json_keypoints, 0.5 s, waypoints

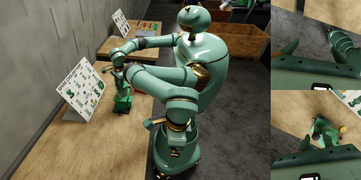R 472 111 239, 0 0 -100, 67 -74 0, 42. L 205 580 360, 0 0 -100, 0 -100 0, 110. Base. Camera 299 899 853, 7 -78 -63, -99 -10 2
{"right": {"points": [471.3, 111.4, 359.3, 451.1, 134.1, 239.2, 492.4, 88.1, 239.5]}, "left": {"points": [205.3, 580.3, 479.9, 205.2, 515.0, 360.1, 205.1, 645.0, 359.8]}, "base": [0.0, 0.0, 0.000]}

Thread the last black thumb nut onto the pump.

{"right": {"points": [470.9, 110.8, 376.9, 450.7, 133.6, 256.8, 491.9, 87.5, 257.0]}, "left": {"points": [205.2, 580.3, 479.9, 205.1, 515.0, 360.1, 205.0, 645.0, 359.8]}}
